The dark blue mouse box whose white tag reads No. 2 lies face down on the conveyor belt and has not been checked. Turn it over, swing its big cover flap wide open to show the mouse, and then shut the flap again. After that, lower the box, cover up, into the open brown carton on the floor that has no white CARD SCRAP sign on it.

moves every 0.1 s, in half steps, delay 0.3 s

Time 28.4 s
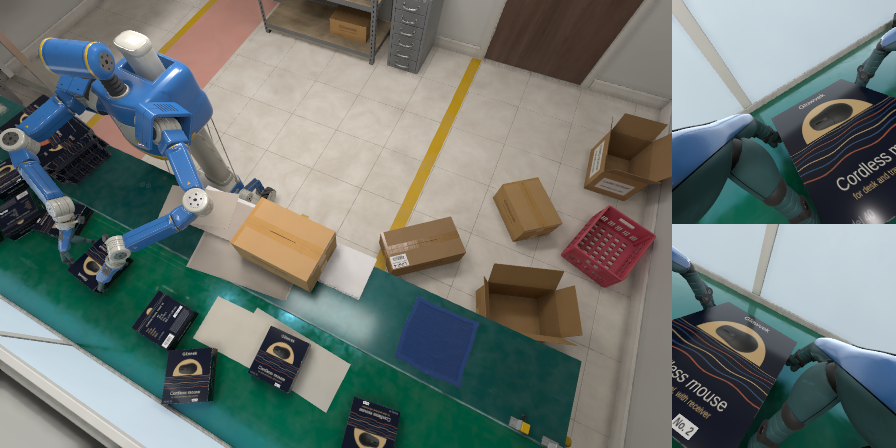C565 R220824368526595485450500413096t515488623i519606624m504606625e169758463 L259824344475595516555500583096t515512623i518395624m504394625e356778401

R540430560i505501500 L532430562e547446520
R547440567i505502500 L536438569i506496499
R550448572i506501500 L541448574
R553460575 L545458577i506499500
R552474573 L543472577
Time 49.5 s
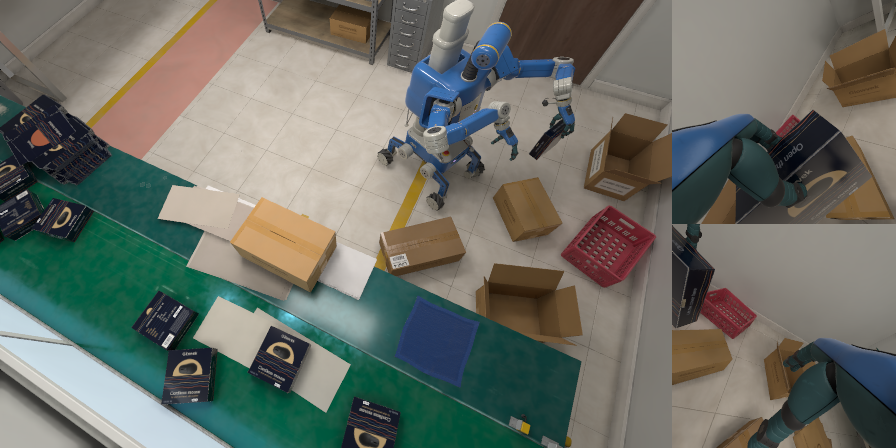C565 R684847500500600500564500423096t515488623i521602625m504606625e593802482 L761855533500600500440500580054t515484624i520412628m504419626e780838623

R500544502e502546500 L498542500e500546498
R498544500e500548498 L498544500e500548498
R498542500e500546498 L500540502e500544500
R498538502e500542500 L500536502e500540500
R498540502e500542500 L498536502e500542498
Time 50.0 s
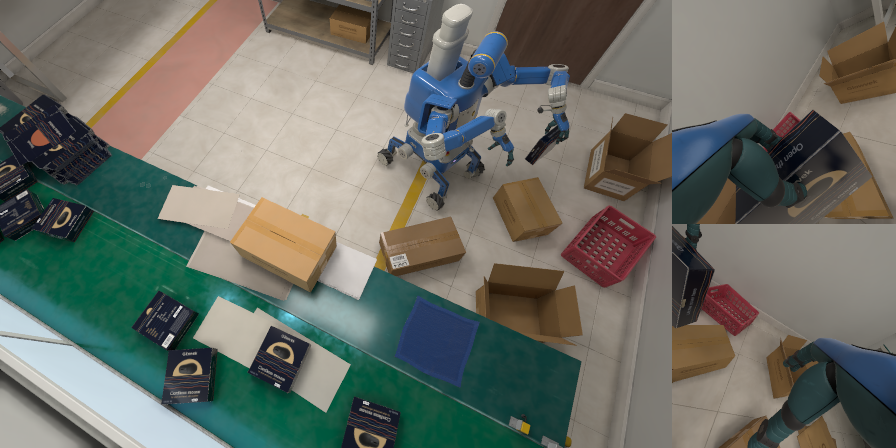C565 R685859500500600500564500423096t515488623i521602625m504606625e593814482 L761866533500600500440500580054t515484624i520412628m504419626e780849623

R500536502e500542500 L498534500e500542498
R500540500e502544500 L498540500e500544498
R500542502e502546500 L500542502e500546500
R498546502e500548498 L500544502e500548500
R498542502e500546498 L500540502e500544500
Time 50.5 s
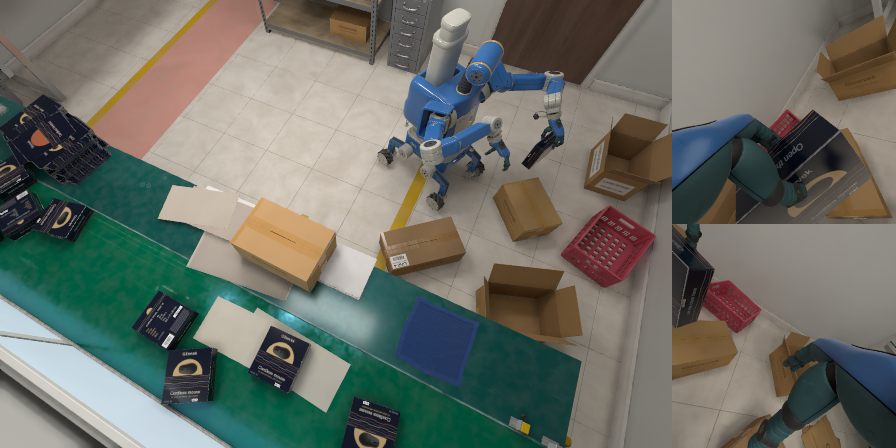C565 R685869500500600500564500423096t515488623i521602625m504606625e593824482 L761877533500600500440500580054t515484624i520411628m504419626e780860622

R498538500e500542500 L498536500e500540498
R500538500e500542500 L498534502e500542498
R500534502e502542500 L500532502e501540496
R500524502e502536502 L500524500e501534496
R498514502e500524502 L500512500e501522496
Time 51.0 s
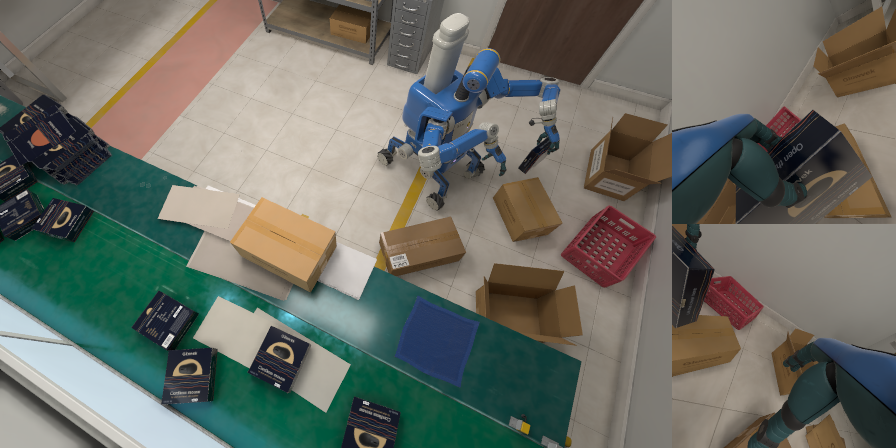C565 R684880500500600500564500423096t515488623i521602625m504606625e593836482 L761888533501600500440500580054t515484624i520411628m504419626e780871623

hold
L498498502
hold
hold
hold
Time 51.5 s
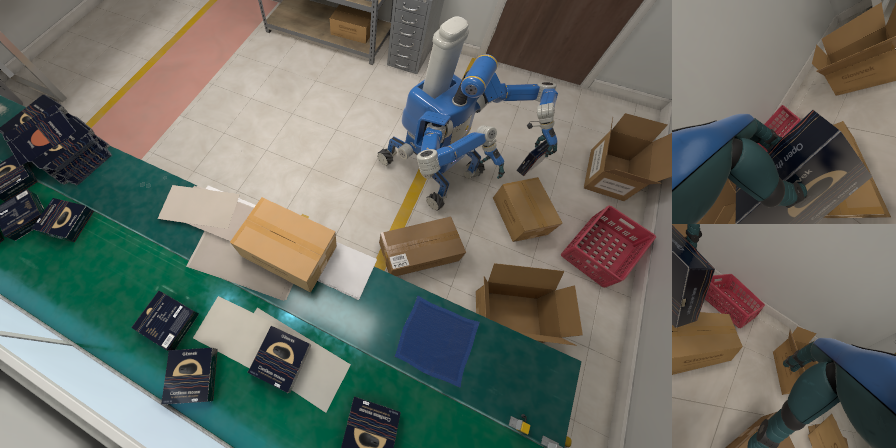C565 R684884500500600500564500423096t515488623i521602625m504606625e592841482 L761891533501600500440501580054t515484624i520411628m504419626e780876622

R498502498
R497514485500506500500 L500494502
R497532469500516500500 L500490502
R495554448500526500500 L500484500
R492572433500532500500 L500482500
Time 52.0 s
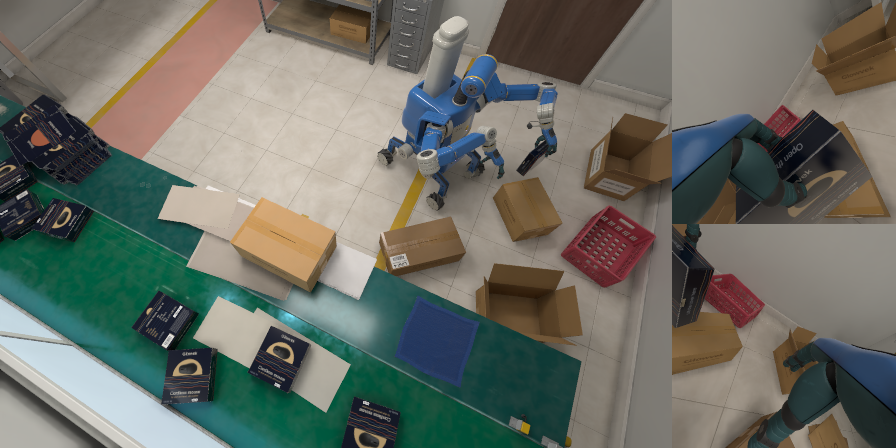C565 R684885499500600500563500423096t515488623i521602625m504606625e592841482 L761892533500600500440500580054t515484624i520411628m504419626e780876622

R491580427500534500500 L498480500
R490580424498536500500 L498480502
R492578425498536500500 L498480502
R492580425498536500500 L498482502
R492580425498536500500e517532485 L500480500
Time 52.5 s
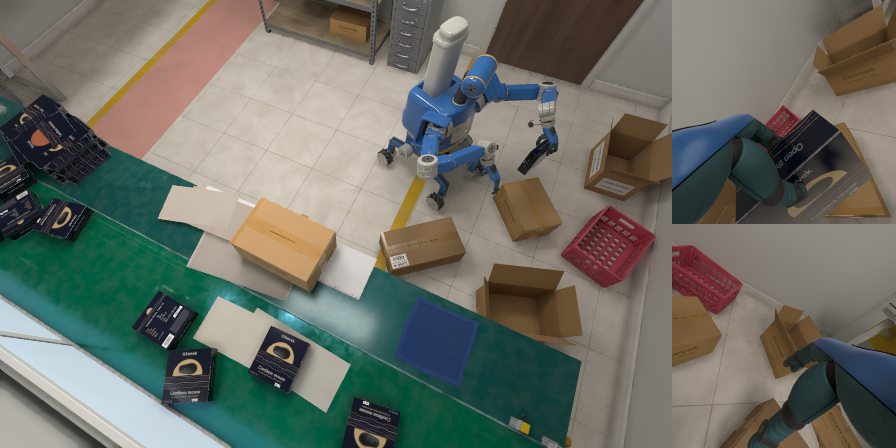C565 R683903482500600500541501409096t515488623i521602625m504606625e593849479 L761888533500600500440500580054t515484624i520411628m504419626e780874621

R490580424498534500500 L500480500
R490580424500536500500 L500480502
R490580424500536500500 L498482502
R492578425498536500500 L498480502
R492580425498536500500 L498478502
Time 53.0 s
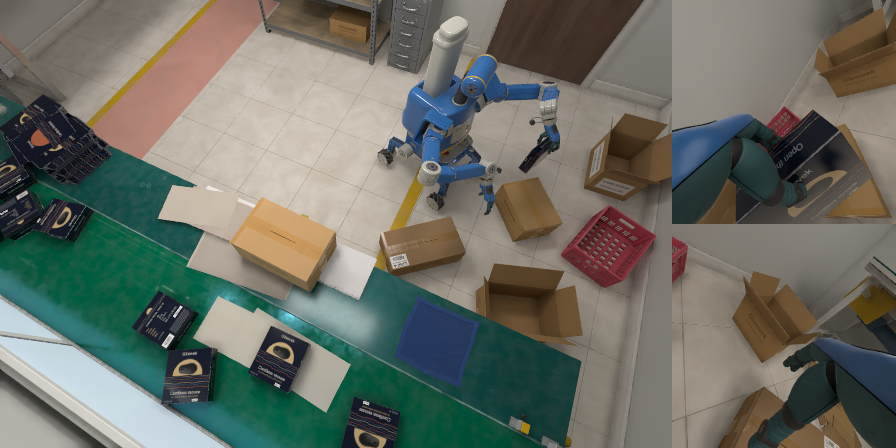C565 R680924463499600500510501401096t515488623i521602625m504606625e597858475 L761884533501600500440500580054t515484624i520411628m504419626e780872620

R492580425498536498500 L500480500
R492578425498534498500 L500480500
R492578425498534500500 L500480502
R492578425500534500500 L498480502
R492580425500536500500 L498480502
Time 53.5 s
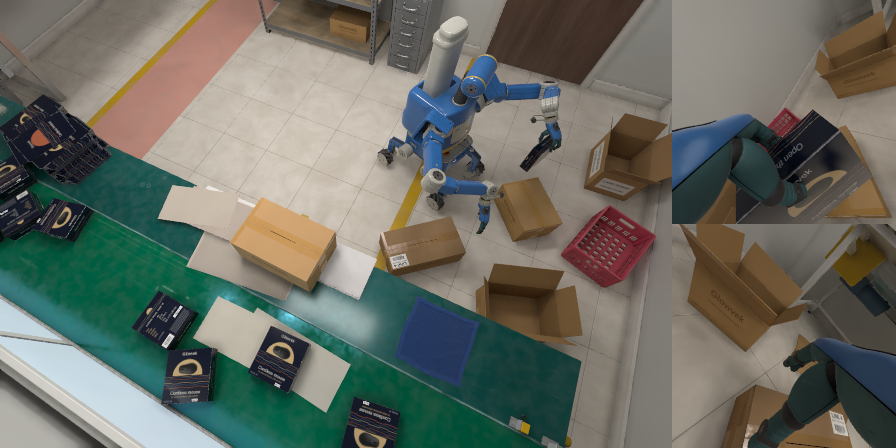C565 R679945443500600500479500402096t515488623i521602625m504606625e604869472 L761880533501600500440500580054t515484624i520411628m504419626e779870619

R491576427498536500500 L498482502
R492562441498528500500 L500484502e498486500
R495544456498520500500 L500488500e499486504
R497522477 L500490502e499486506
R500506492498504500500 L500494502e500498500
